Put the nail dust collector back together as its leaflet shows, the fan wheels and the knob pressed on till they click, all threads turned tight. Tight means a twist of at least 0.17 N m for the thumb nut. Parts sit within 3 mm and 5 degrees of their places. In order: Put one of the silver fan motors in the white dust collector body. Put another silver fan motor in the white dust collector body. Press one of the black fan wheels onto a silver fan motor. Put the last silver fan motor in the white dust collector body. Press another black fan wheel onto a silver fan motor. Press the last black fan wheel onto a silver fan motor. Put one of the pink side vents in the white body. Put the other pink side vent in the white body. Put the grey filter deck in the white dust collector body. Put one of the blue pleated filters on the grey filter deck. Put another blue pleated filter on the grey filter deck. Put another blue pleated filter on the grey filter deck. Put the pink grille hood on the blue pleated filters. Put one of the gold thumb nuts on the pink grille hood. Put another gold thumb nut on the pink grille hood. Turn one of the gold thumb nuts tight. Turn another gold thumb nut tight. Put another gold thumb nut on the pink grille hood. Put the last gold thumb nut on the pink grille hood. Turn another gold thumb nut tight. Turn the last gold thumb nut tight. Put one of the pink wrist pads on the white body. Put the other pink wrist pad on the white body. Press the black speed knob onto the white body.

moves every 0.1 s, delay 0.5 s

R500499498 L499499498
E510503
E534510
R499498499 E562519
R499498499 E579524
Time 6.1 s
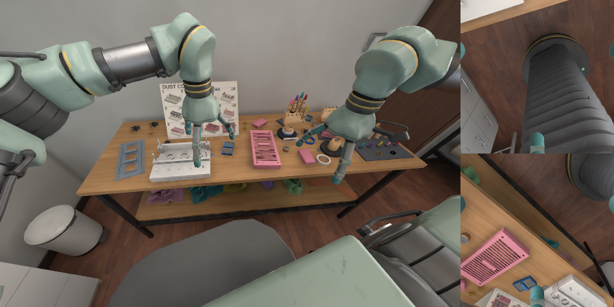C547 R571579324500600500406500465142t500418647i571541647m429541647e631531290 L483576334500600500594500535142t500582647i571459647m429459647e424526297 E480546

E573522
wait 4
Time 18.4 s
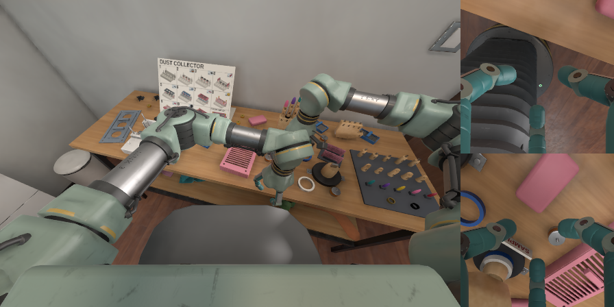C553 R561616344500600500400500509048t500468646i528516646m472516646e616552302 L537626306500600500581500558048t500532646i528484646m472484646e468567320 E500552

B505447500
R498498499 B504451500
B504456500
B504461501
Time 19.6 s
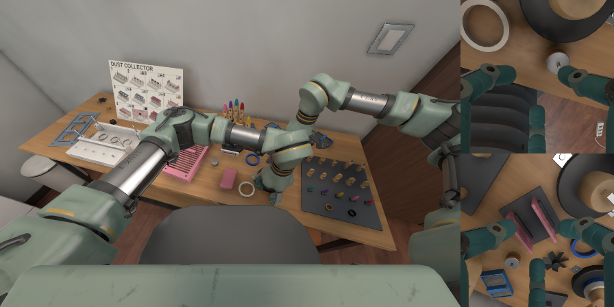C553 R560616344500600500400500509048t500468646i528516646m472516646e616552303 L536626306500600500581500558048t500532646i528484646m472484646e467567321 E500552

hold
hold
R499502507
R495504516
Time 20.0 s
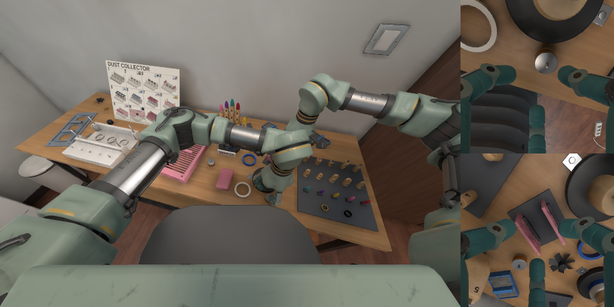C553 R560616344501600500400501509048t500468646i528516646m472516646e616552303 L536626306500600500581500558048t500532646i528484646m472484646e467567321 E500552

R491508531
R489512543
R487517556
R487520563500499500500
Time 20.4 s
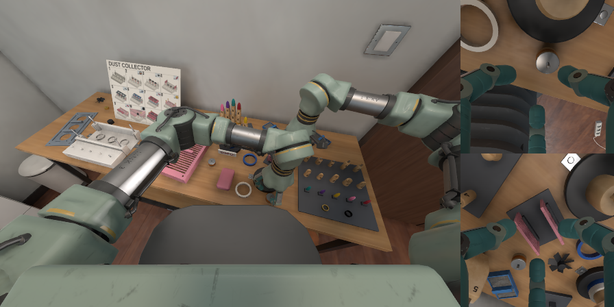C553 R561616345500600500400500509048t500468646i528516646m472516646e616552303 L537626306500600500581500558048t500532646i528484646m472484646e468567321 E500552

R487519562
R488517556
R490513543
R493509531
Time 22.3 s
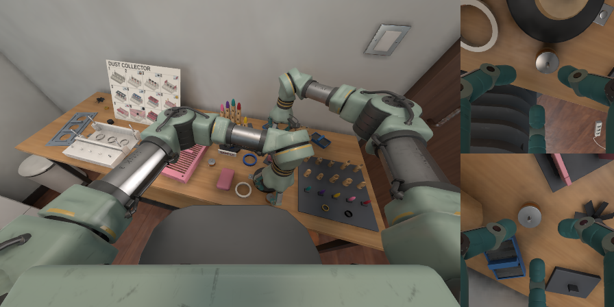C553 R553626378500600500400500508048t500468646i528516646m472516646e590558318 L537627306500600500581500558048t500532646i528484646m472484646e469568320 E500552

R503528499t500504500i497498500m503498500 L501519499t500497500i497502500m503502500
R501517499t500512500i490494500m510494500 L500512499t500489500i490506500m510506500
R499509498 Lt500489500i490506500
R499503499i493496500m507496500 L499503499i493504500
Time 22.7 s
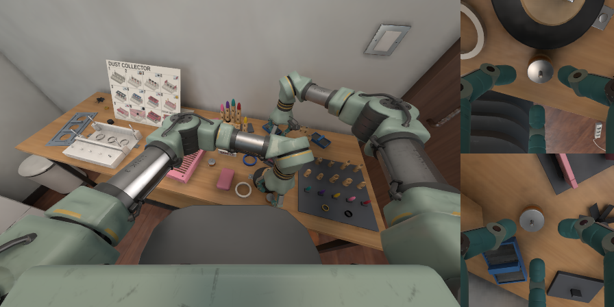C553 R555632379500600500400500508048t500468646i528516646m472516646e590562318 L540634306500600500581500558048t500532646i528484646m472484646e471573318 E500552

Rt500502499i496498498m504498498 Lt500499499i496502498m504502498
Rt500507496i490495495m510495495 Lt500495497i490505495m510505495
Rt500512494i485492492m515492492 Lt500490495i484509492m515508492
Rt500511495 Li485508492
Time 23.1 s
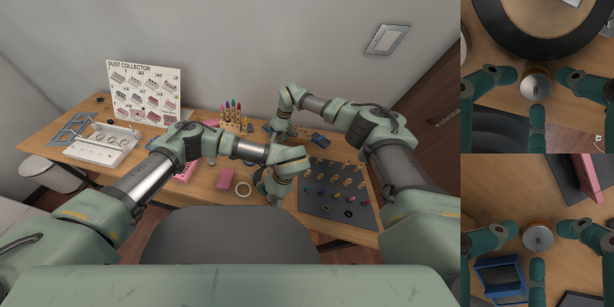C553 R556640379500600500400500508035t500475647i523513646m477513646e589566318 L541641306500600500581500558035t500525646i523487647m478487647e472576317 E500552

hold
L499497499
R499492498500499500500m514492493 L499490499500499500500
R499483497500497500500 L497481499500497500500i486507493
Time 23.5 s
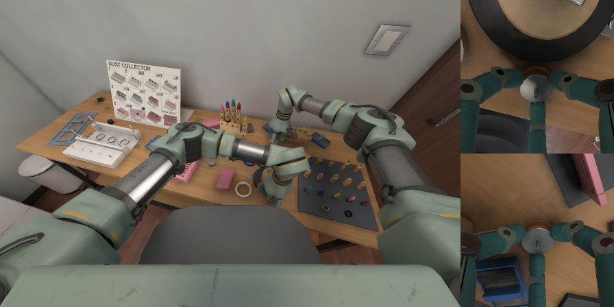C553 R556641379500600500400500508028t500479646i520511646m480511646e589566318 L541641307500600500582500558029t500522646i520489646m480489646e472577317 E500552

R495472491500493500500 L489470500500493500500
R489463484501489500500 L479462501500489500500
R480459471500484500500 L463458502500484500500e466483512
R473460461500480500500 L449457504500479500500
R468462454500477500500 L439458505500476500500
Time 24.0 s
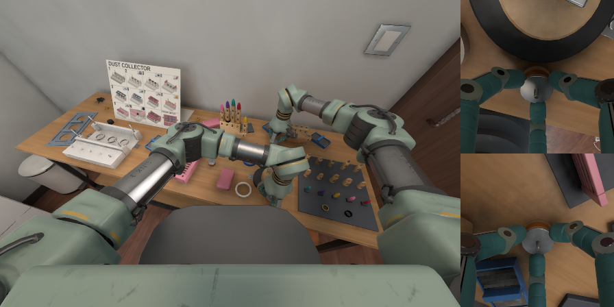C553 R556640379500600500400500507027t500479646i519511646m481511646e589566318 L541640307500600500581500559028t500521645i520489646m480489646e472576317 E500552

R466464451500475500500 L434459507500473500500
R465466451500474500500 L432461511500472500500
R464468452499474500500 L431464516500471501500
R459471455499474500500 L432470524500471501500
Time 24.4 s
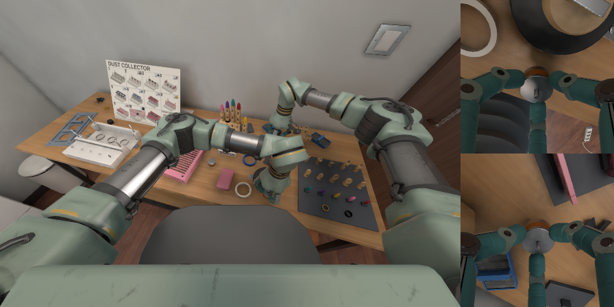C553 R552629373500600500400500493027t500479646i519511646m481511646e594559317 L532629307500600500572500569028t500521645i520489646m480489646e463570321 E500552

R453476459499473500500 L433477531500471501500
R445482464500474500500 L436486541500470500500
R440489470500474500500 L440493548500470500500e439500486
R440496479500477500500 L443499554500471500500
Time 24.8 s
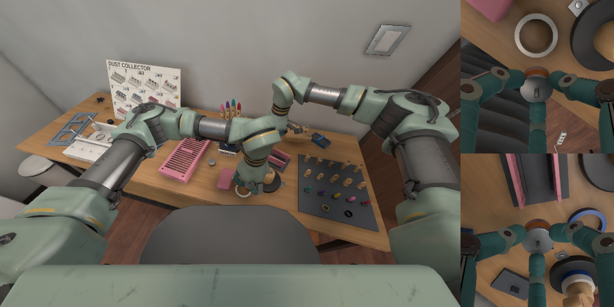C553 R542619359500600501405500468027t500479646i519511646m481511646e598553315 L513617310501600500550500586028t500521645i520489646m480489646e445565323 E500552

R445501486500481500500 L446503557500471500500
R457504492500486500500 L448505558500473501500
R469504495500490500500 L450505557500474501500
R482502497 L455505553501477501500
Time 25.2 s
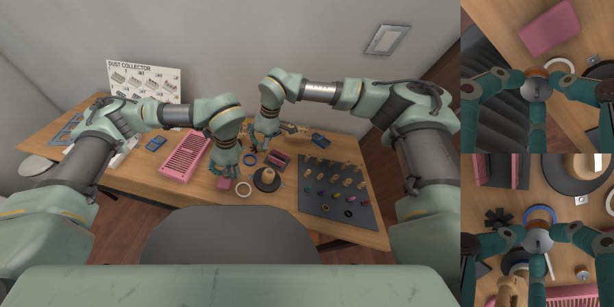C553 R528614348500600501417500444027t500479646i519511646m481511646e592549318 L494612321500600500522500598028t500521645i520489646m480489646e425562321 E500552

L461504546501481500500
R497499498 L469503536501486500500
L478501525501490500500
L486500515
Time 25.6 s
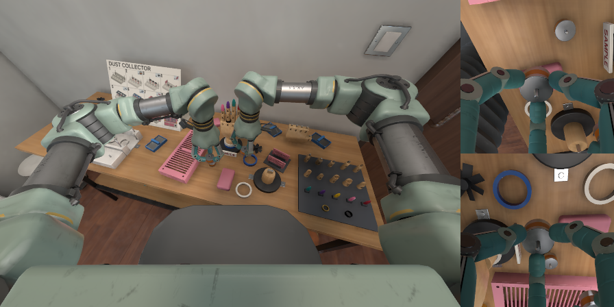C553 R514615344500600500428500430027t500479646i519511646m481511646e580549322 L479614338500600499493501600028t500521645i520489646m480489646e413563316 E500552

hold
hold
hold
hold
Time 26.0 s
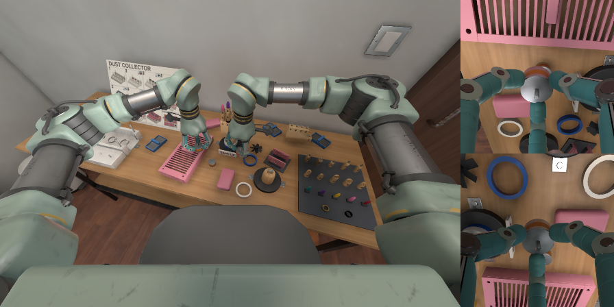C553 R511615344500600500430500428027t500479646i519511646m481511646e578549323 L468615350500600500476501597028t500521645i520489646m480489646e408563314 E500552

hold
hold
R501499499 L502499499
R502499499 L503499498
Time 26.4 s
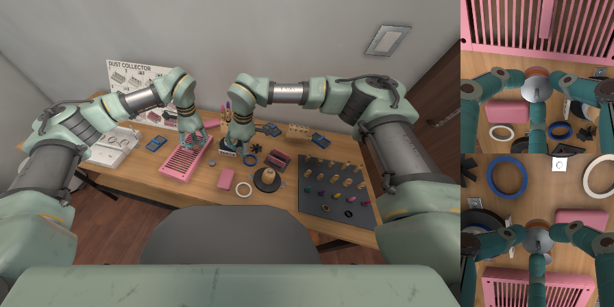C553 R511615344500600500430500428027t500479646i519511646m481511646e578549323 L466615353500600500473500596028t500521645i520489646m480489646e407563314 E500552

hold
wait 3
L500498499
B501504500
B503511500
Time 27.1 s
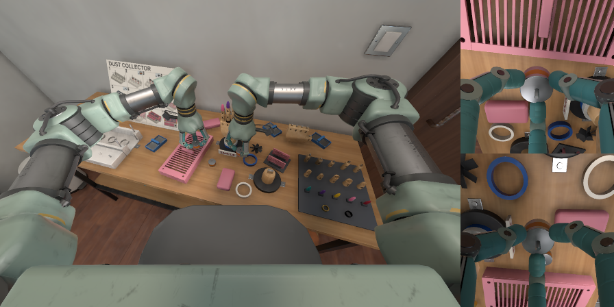C553 R512615344500600500430500428027t500479646i519511646m481511646e578549323 L466616352500600500473500596028t500521645i520489646m480489646e408563314 E500552

B505521500
B508529500
B510537500
B512545500
B514552499
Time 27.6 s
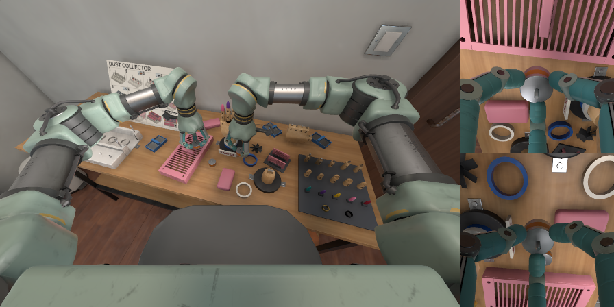C553 R511615344500600500430500428027t500479646i519511646m481511646e577549323 L466615353500600500473500596028t500521645i520489646m480489646e406563314 E500552

B516557499
B517562500
B518566500
B519570500
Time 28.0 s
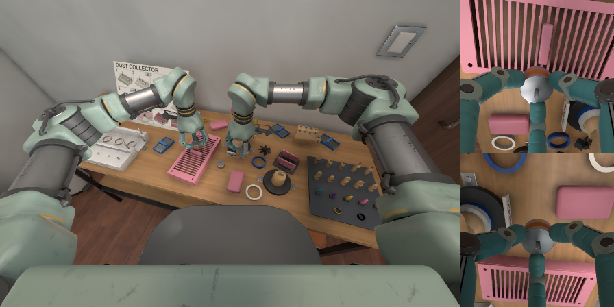C553 R511615344500600500430500428027t500479646i519511646m481511646e577549323 L466615353500600500473500596028t500521645i520489646m480489646e407563314 E500552

Lm515506493 B519572499
B519573500
B519573499
B520572500
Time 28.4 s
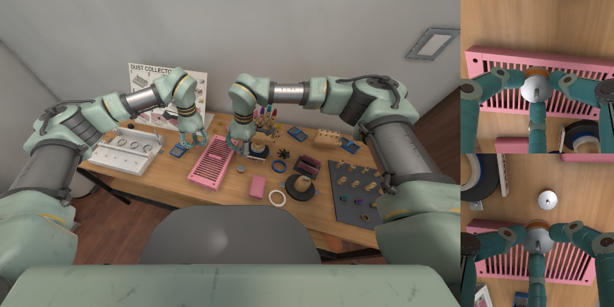C553 R511615344500600500430500428027t500479646i519511646m481511646e578549323 L466615353500600500473500596028t500521645i520489646m480489646e407563314 E500552

B519570499
B518566500
B516562500
B515556500
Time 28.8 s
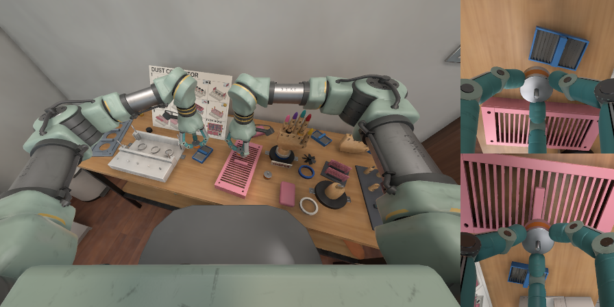C553 R512615344500600500430500428027t500479646i519511646m481511646e579549323 L466615352500600500473500596028t500521645i520489646m481489646e408563314 E500552

B514550499
B512543499
B510536500
B507528500
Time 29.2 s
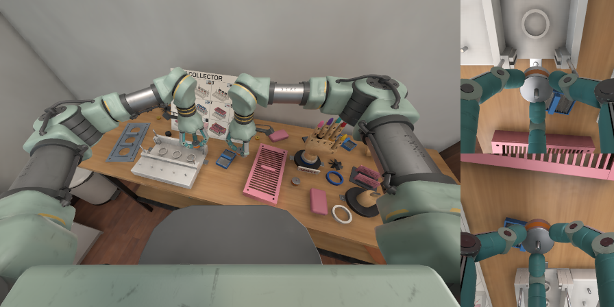C553 R512615344500600500430500428027t500479646i519511646m481511646e579549322 L467616352500600500473500596028t500521645i520489646m481489646e408563313 E500552

B505520500
B503511500
hold
hold
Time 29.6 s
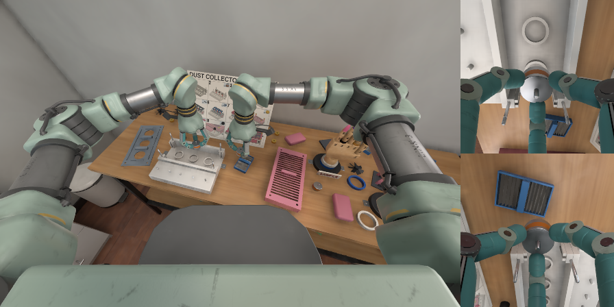C553 R512615344500600500430500428027t500479646i519511646m481511646e580549322 L467616352500600500474500596028t500521645i520489646m481489646e409562314 E500552

hold
hold
hold
R493499499 L499506499
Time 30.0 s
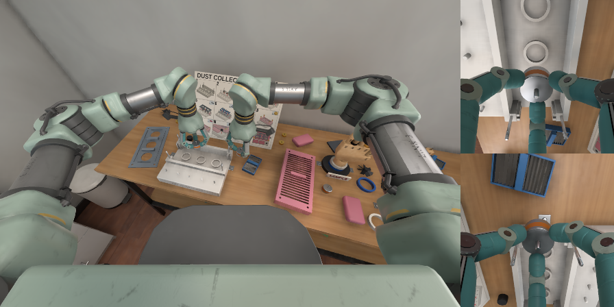C553 R512615344500600500430501428027t500479646i519511646m481511646e580549322 L467615352500600500473500596028t500521645i520489646m481489646e409562314 E500552

R487499499 L499514498
R479499498 L499526498
R474498498 L498536498
R474498498 L497542498
